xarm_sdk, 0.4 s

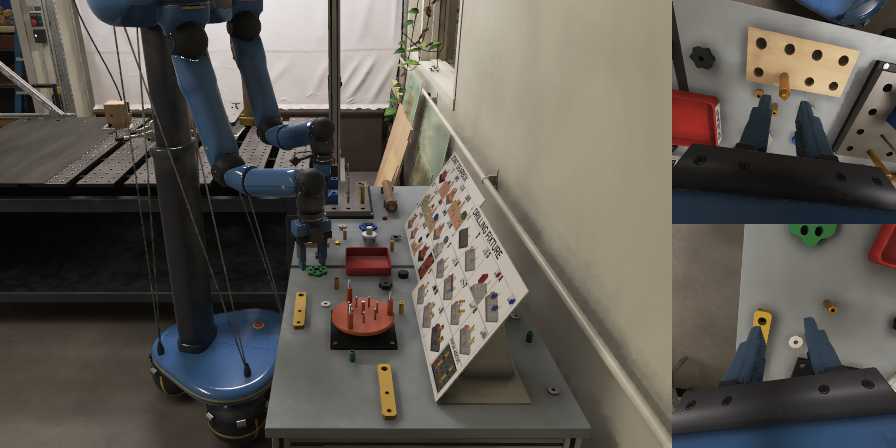R 479 -430 95, 0 1 -100, 81 59 0, 45. L 428 -93 140, 0 0 -100, -21 98 0, 30. Base. Camera 825 -1693 798, -20 89 -41, 98 22 0
right.set_servo_cartesian([478.5, -430.0, 94.9, 179.9, -0.4, 126.1])
right.set_gripper_position(406)
left.set_servo_cartesian([427.9, -92.6, 139.5, 180.0, 0.2, -167.6])
left.set_gripper_position(270)
base.move(0.0, 0.0, 0.0)

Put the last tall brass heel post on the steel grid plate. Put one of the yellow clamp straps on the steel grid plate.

right.set_servo_cartesian([473.8, -528.0, 84.8, 180.0, 0.1, 104.9])
left.set_servo_cartesian([428.4, -91.3, 137.7, 180.0, 0.2, -167.6])
